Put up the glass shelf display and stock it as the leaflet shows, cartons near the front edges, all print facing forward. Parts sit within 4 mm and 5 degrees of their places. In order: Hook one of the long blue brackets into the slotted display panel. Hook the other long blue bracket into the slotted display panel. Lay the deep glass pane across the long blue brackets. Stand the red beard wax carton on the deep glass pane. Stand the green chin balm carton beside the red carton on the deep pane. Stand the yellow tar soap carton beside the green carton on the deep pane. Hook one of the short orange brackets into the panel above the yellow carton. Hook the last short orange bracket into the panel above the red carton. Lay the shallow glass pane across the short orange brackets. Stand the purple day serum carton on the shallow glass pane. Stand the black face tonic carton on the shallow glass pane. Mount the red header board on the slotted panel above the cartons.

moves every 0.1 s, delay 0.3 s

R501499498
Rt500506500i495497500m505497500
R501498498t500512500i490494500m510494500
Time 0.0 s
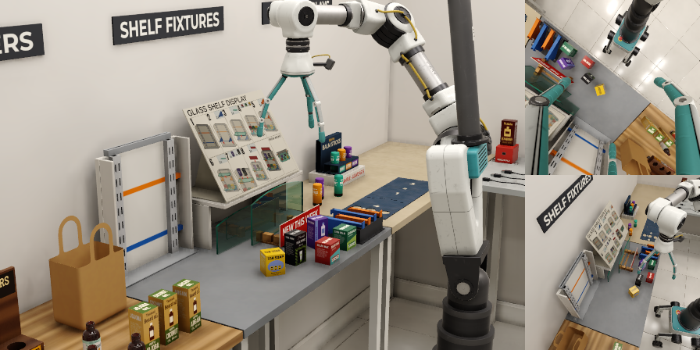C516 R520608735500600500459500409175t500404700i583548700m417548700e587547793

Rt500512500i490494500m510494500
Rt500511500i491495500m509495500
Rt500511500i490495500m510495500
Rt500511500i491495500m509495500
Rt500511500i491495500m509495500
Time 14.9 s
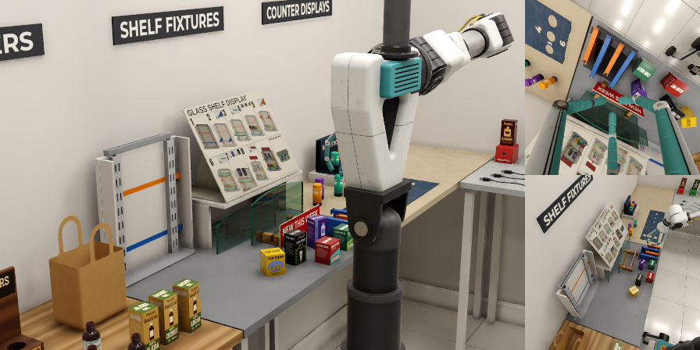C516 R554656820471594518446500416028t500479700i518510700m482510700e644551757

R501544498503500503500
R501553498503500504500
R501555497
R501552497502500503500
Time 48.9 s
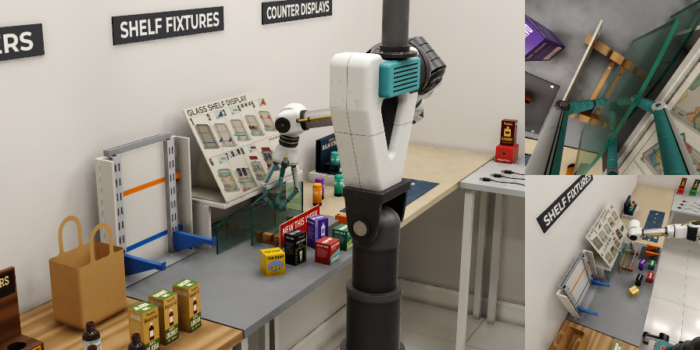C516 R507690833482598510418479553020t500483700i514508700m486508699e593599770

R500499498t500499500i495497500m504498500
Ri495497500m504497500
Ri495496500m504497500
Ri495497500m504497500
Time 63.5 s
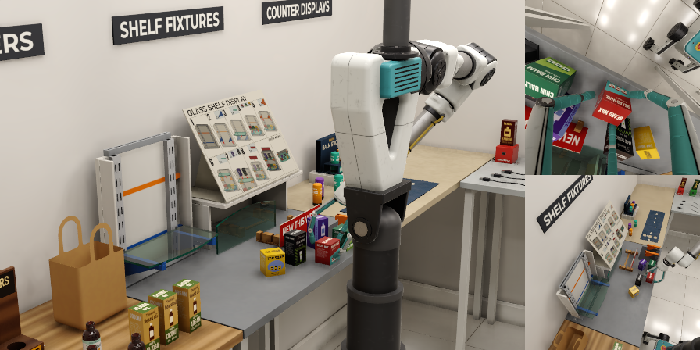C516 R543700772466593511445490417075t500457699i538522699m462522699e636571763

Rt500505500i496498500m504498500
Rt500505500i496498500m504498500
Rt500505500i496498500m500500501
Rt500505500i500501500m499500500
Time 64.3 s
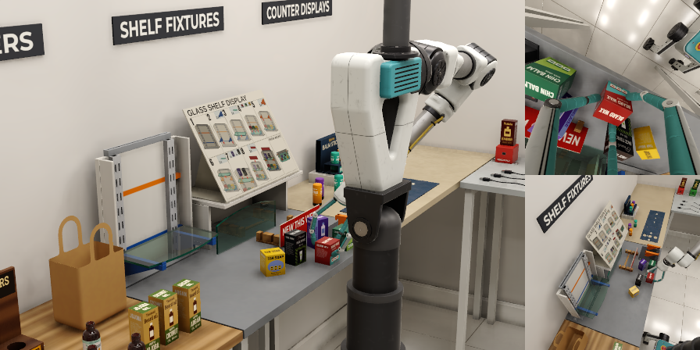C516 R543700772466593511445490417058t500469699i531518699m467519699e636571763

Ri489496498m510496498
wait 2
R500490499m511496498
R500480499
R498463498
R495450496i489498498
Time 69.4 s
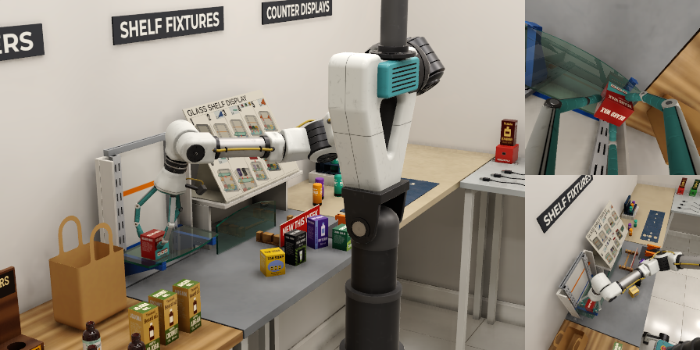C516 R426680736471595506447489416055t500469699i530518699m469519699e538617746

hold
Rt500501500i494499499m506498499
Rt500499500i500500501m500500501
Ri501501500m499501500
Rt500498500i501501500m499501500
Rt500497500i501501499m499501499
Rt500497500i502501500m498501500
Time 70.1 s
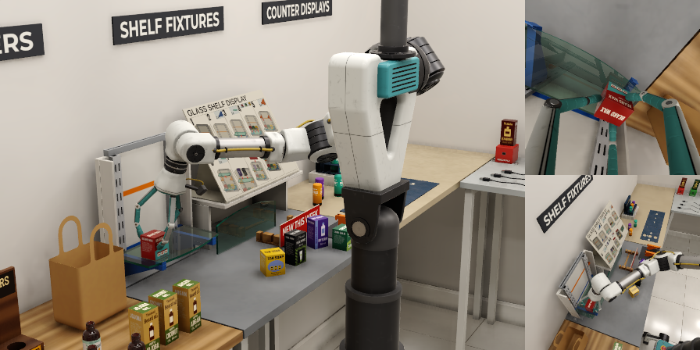C516 R426680736471595507447489416057t500469699i531518700m468519700e537617746

Rt500493500i504502500m496502500
Ri503501500
Rm499500500
Rm501499500
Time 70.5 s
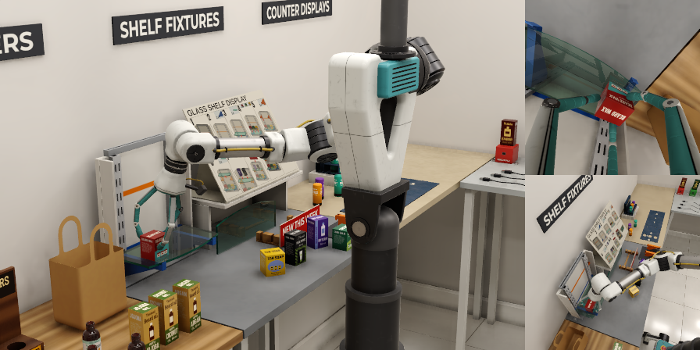C516 R426680736471595507447489416062t500466699i533519700m466520699e537617746

Rt500499501
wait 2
R501490499
R501480499
R505468501
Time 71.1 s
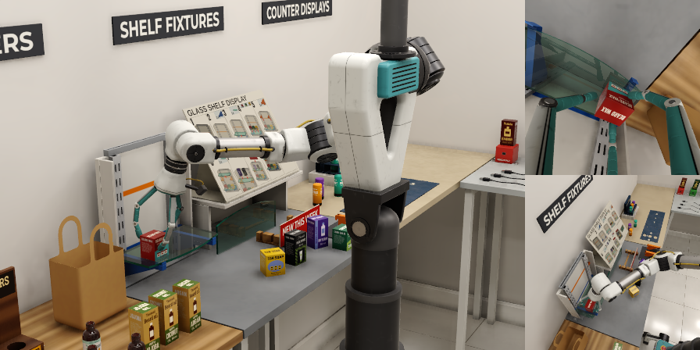C516 R426680736471595506447489416068t500460700i535520700m465521699e538617746

R512463504
R529470512
R546482520500501500500
R559494526499505500500e556500528
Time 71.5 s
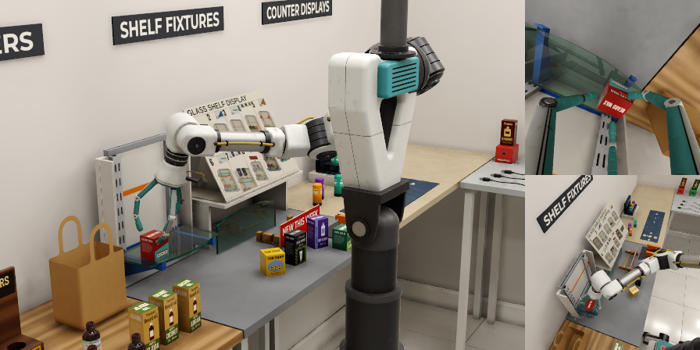C516 R427672737470595507447489416068t500460700i535520700m465521699e538615749

R564500528497511500500t500497500i502501500m498501500
R564503528496517501500t500494500i505503500m495503500
R563504528495521501500i505503500m495503500
R562505527495523501500
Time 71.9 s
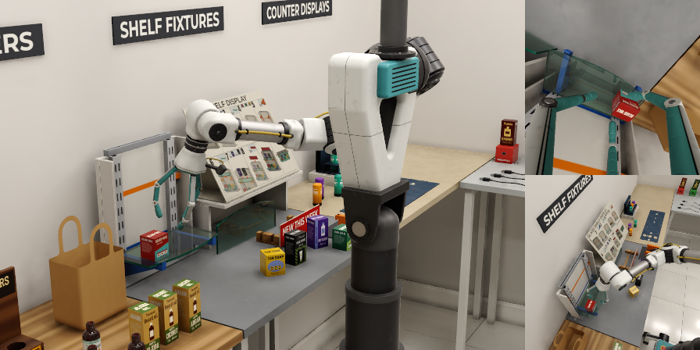C516 R444668745470595507443488419069t500459700i535520699m465521699e554614757

R562505527495524501500
R563506527495524500500
R563505528495524500500
R563505528495524501500
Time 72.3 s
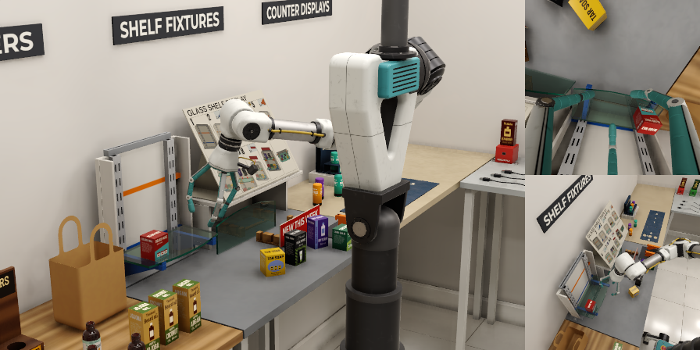C516 R465670755471595509424483437080t500454700i540523699m460523699e576615762

R562505528495524501500
R562505527495524501500
R562505528495524501500
R562505528495524501500
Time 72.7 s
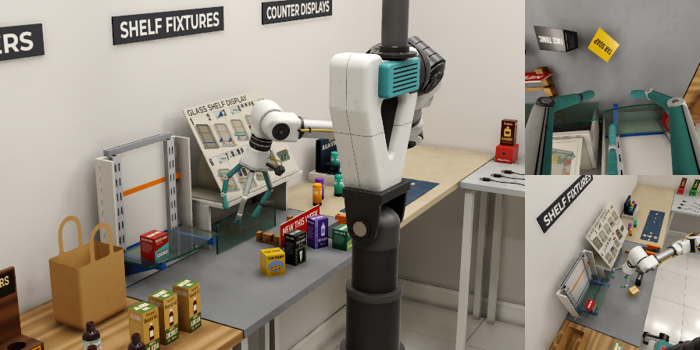C516 R486673765472595511410478461080t500454700i540523699m460523699e597611764

R563505528495524501500
R563505527495524501500
R562505528495524501500
R562505528495524501500
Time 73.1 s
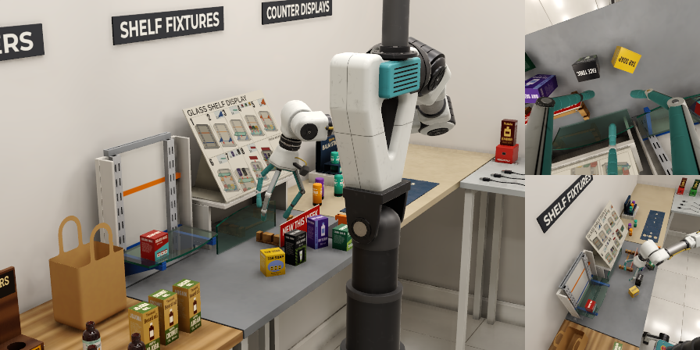C516 R507675775474596513404476489080t500454700i540523699m460523699e617600764

R562504528495523501500
R562504528495523501500
R562504528495524501500
R562506528494524501500
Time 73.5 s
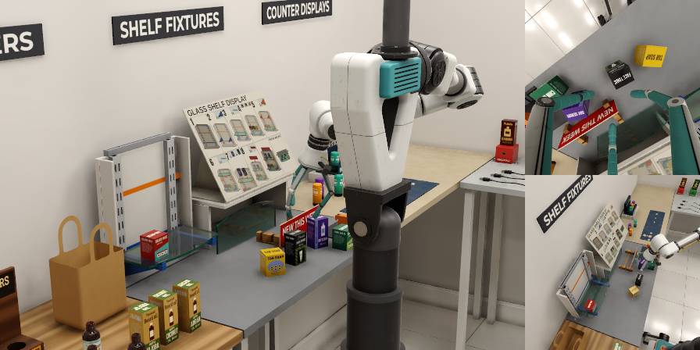C516 R528677785477596514405474517080t500454700i540523699m460523699e631579764

R560509527495523501500e504445496
R550518522496519501500
R538527516497515501500
R523530509
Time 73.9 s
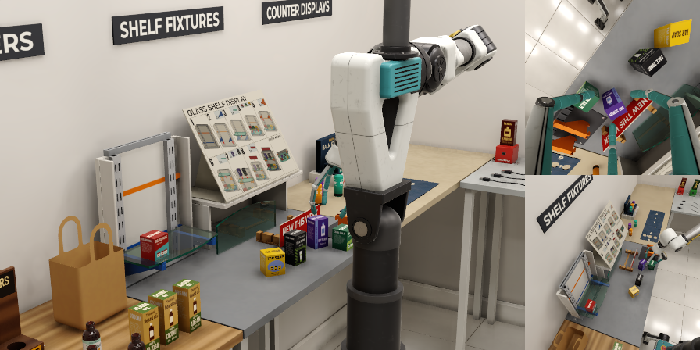C516 R549680795479597514414475544080t500454700i540523699m460523699e635555763

R511528503499504500500
R504518500
hold
hold
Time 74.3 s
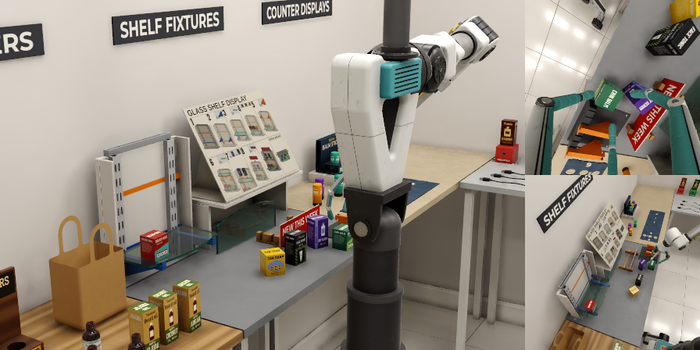C516 R558689800480597513420476556080t500454700i540523699m460523699e635556763

hold
hold
R498504497
R497509496
R497515496500499500500
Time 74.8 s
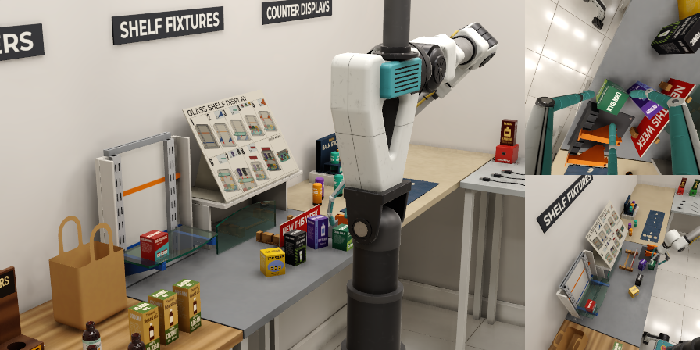C516 R559691800480597513420476556080t500454700i540523699m460523699e636558763

R498519497
R499519498
R501516498
R501510498
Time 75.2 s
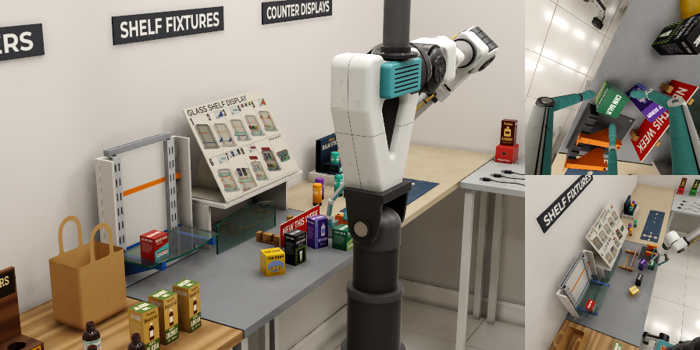C516 R558695799480597513420476555080t500454700i540523699m460523699e635563763

hold
hold
hold
hold
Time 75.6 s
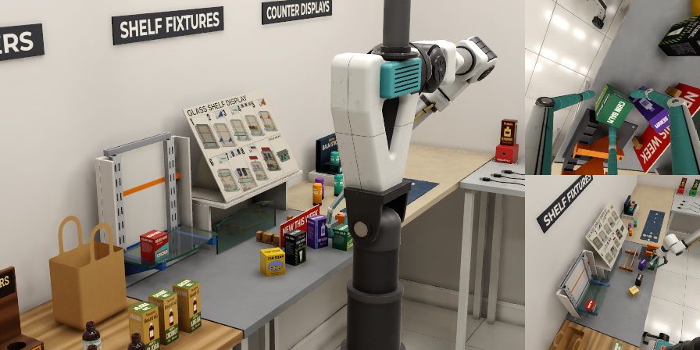C516 R558700799480597513420476555080t500454700i540523699m460523699e635568763

Rt500505500i496498500m504497500
hold
Rt500505500i496498500m504497500
Rt500505500i496498500m504498500
Rt500505500i496498500m504498500
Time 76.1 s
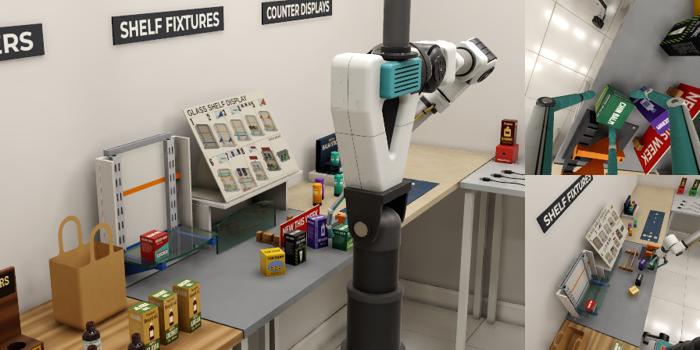C516 R558701799480597513420476555073t500458700i538522699m463521699e635568763

Rt500506500i496497500m504498500
Rt500506500i496497500m504498500
Rt500506500i499500500m501500500
Rt500506500i500501500m500501500
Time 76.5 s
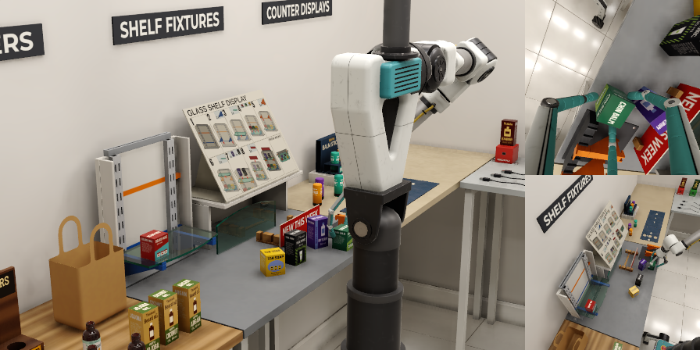C516 R558700799480597513420476555063t500464700i534519700m466519700e635568763

Rt500506500
Rt500506500
Rt500502500
Rt500504499i493496499m506496499
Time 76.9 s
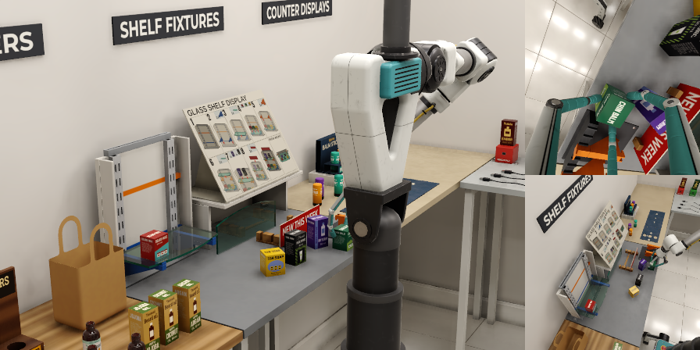C516 R558700799480597513420476555058t500471700i534519700m466520700e635568763

Rt500507497i487493497m512492497
Rt500508497i489493498m511493498
Ri490495498m511495498
hold
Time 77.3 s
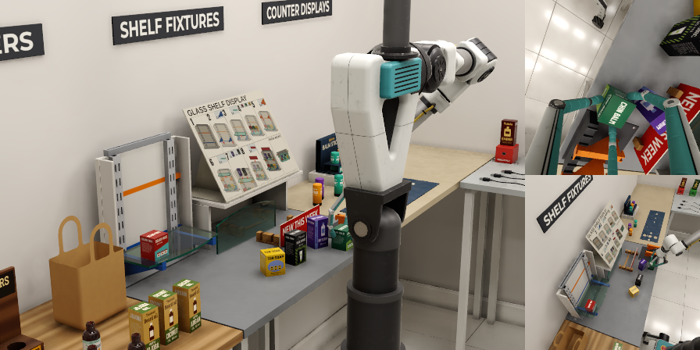C516 R558701799480597513420476555054t500475699i532518699m467518699e635568763

Ri490495498
Rt500506499
hold
R500497498
R501489498
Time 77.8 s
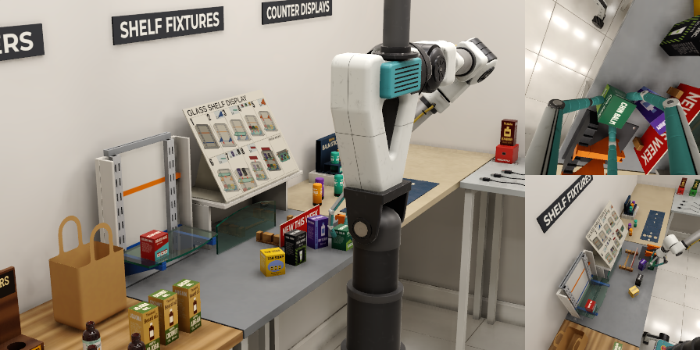C516 R558701799480597513420476555053t500476699i532518699m468518699e635568763

R501478497
R500461496
R498448493
R488441487
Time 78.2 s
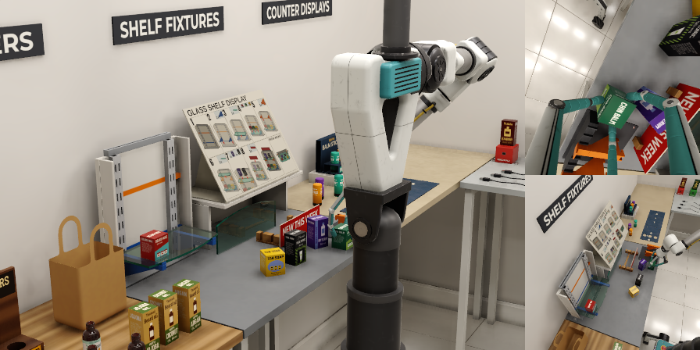C516 R558698799480597513420476555053t500475699i532518699m468518699e635565763

R475443480
R460455473
R450467469500499500500
R443478466
